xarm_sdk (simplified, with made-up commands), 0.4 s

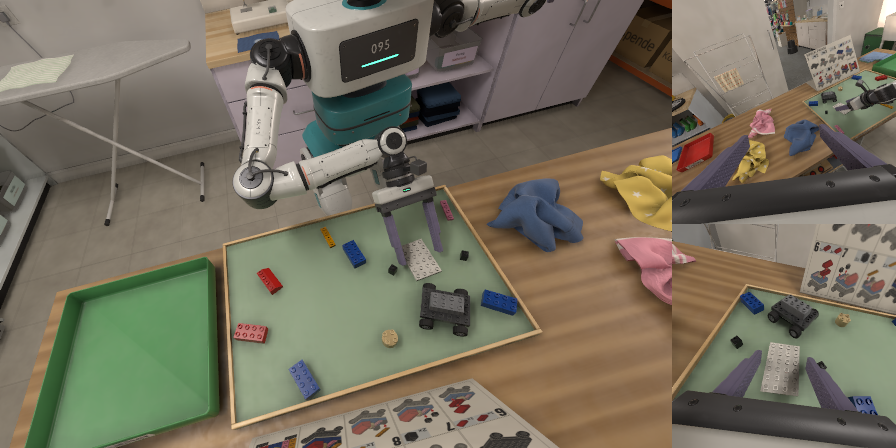R 530 -103 38, 70 -6 -71, -9 -100 1, 81. L 334 368 409, 76 -34 -55, -48 -87 -13, 128. Base. Camera 815 -379 674, -57 18 -80, 41 91 -9
right.set_servo_cartesian([529.9, -102.8, 37.6, 179.6, -44.7, -4.7])
right.set_gripper_position(539)
left.set_servo_cartesian([334.4, 367.9, 409.3, -166.4, -55.8, -40.3])
left.set_gripper_position(850)
base.move(0.0, 0.0, 0.0)

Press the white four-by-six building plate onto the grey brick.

right.set_servo_cartesian([532.6, -102.5, 26.2, 179.6, -44.7, -4.7])
right.set_gripper_position(274)
left.set_servo_cartesian([334.5, 367.9, 409.0, -166.5, -55.8, -40.3])
base.move(-0.3, 0.0, 0.0)
